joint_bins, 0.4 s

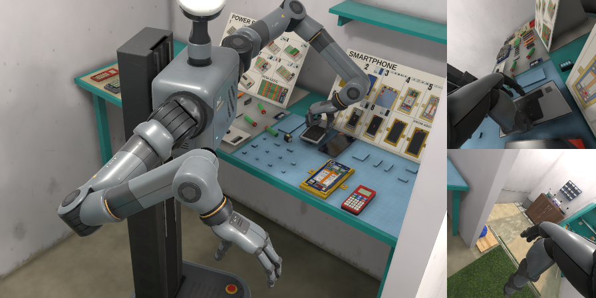R joints -36 55 63 136 83 -88 8, 352 -494 254, 0 0 -100, 100 0 0, 96, tips 17 -13 122, 29 106 123, 6 107 125, -18 107 121. L joints 81 90 -112 95 -71 93 9, 366 411 48, -5 2 -100, 100 -6 -5, 35, tips 15 -11 124, 27 -80 125, 6 -45 64, -14 -43 57. Torso joints 667. Base. Camera 519 -1188 1026, -25 78 -57, 95 32 2

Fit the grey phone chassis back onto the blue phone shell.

128 129 127 127 128 128 128 255 128 128 128 128 128 128 128 128 128 128 128 128 135 117 137 136 133 136 147 53 128 128 128 128 128 128 128 128 128 128 128 128 128 128 128 128
